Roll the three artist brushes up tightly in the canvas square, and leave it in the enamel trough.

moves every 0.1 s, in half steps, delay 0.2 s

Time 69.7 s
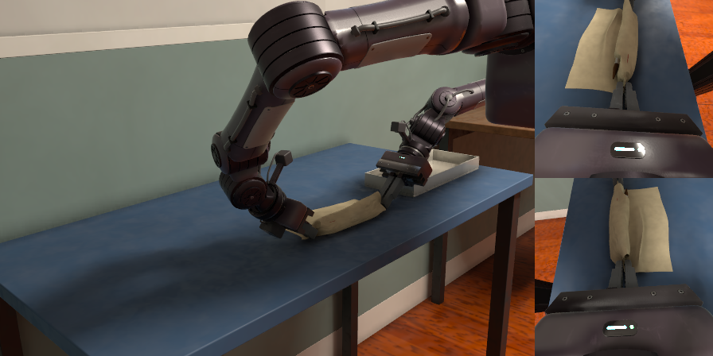C516 R560604552443564448432500574004e671537597 L519604514556564553568501426003e509510424

hold
hold
hold
hold
hold
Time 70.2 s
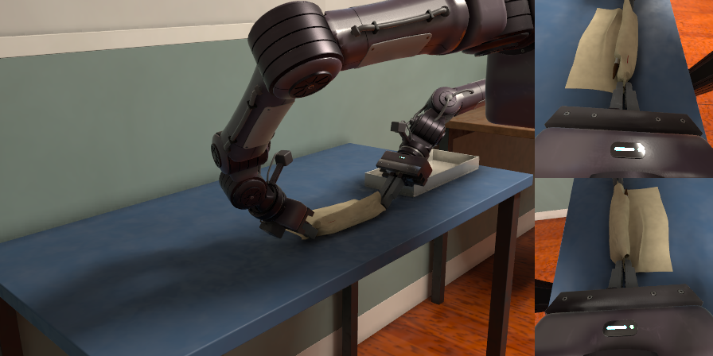C516 R560604552443564448432500574004e671537597 L519604514556564553568501426003e509510424

hold
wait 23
R503500500491510492500 L500502497490492493500
R500498500481522482500 L500500500480480483500
R498496501469536468500 L498496501465464474500
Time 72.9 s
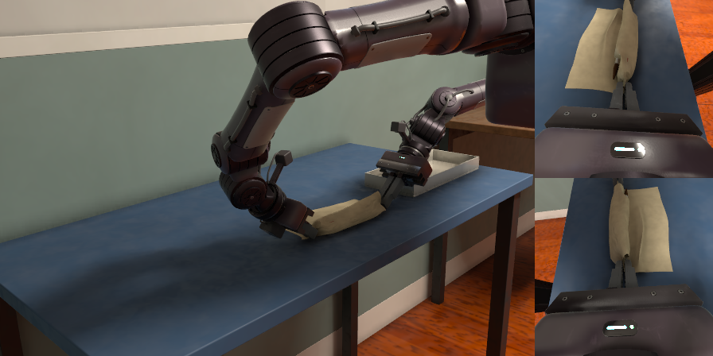C516 R560604552443564448433501574004e671537597 L519604514556564552568500427003e509510424

R497492502459550458500 L497492502452448463500
R495488504453560450500 L495490506445438456500e498494507
R495486504451564447500 L496490508442436456500e496494511
R494490505451566447495 L494490509442434456500e496502508
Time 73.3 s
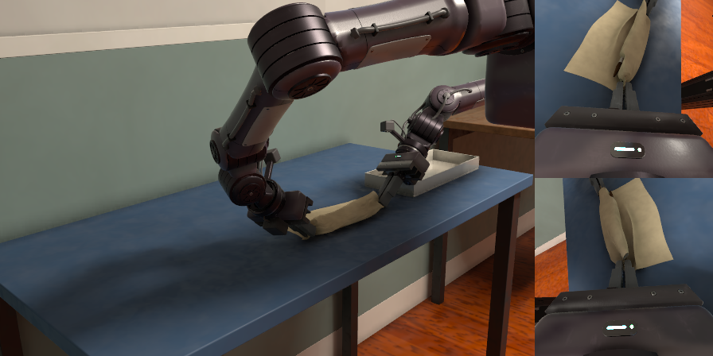C516 R559603553444565449464536586004e670539595 L518603515555566551583464456003e509509424

R495496506451568447500 L496494508442434456500
R495496506453568447500 L496496508443432457500
R495498506453570447500 L496498508442430459500
R495498506453570447500 L498498507442430459500
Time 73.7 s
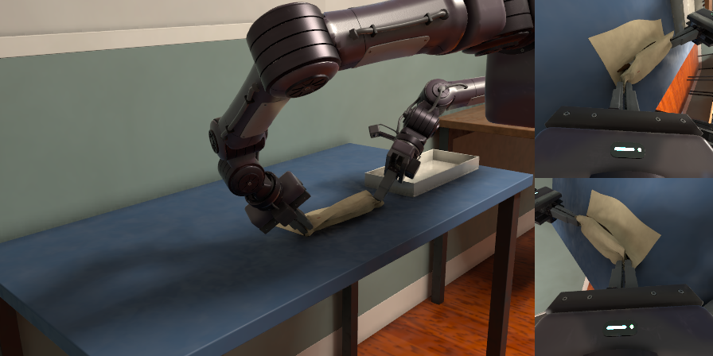C516 R557602554446569451527568568003e668543594 L516601517553569549570432520003e508510425

R493498508455572449500 L496498508443430460500
R493498508456572451500 L496498508446428461500
R496500508454572452500 L495500506447426459500
R497500510454574452500 L495500506449426458500
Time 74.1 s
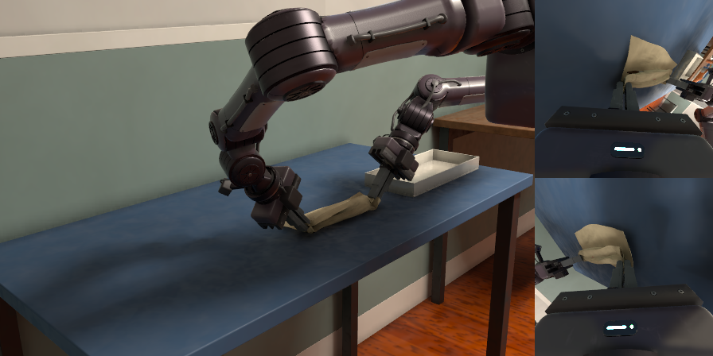C516 R555601555449573455580559507002e664547591 L515601519550574545515441580004e508512427

R497502512454576452500 L493500508449426458500
R497502512453576453500 L492500506449426458500e495504514
R496502511453574453500 L491504504448426457500
R496500508452574456500 L491504504448426457500
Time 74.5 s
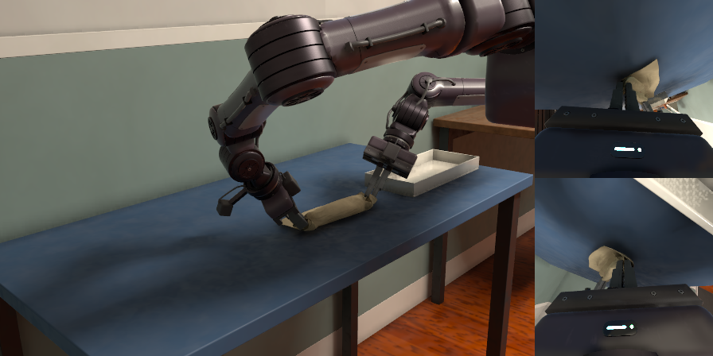C516 R553601557450575456583526451002e662550588 L514601521550575545460474588004e507513428

R494498509450574457500 L495502506450426457500
R494500509450574457500 L495500506452426456500
R493500508449574458500 L493500508453426453500
R493500508449574458500 L493502508453426453500
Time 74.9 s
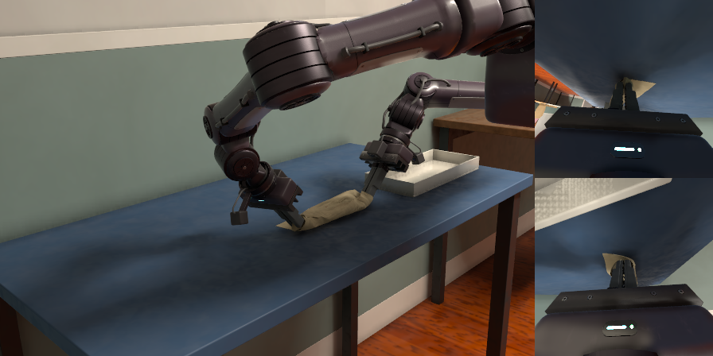C516 R552601559451575456536471411002e659554585 L512601523550574544416529545004e507515430

R496500508449574458500 L496502508453426453500
R496498508447572459500e494506495 L496500508451428451500
R496500508444570459500e496500501 L495498506453430450500e496510515
R496500511446568461500e494506495 L493500508456432451500
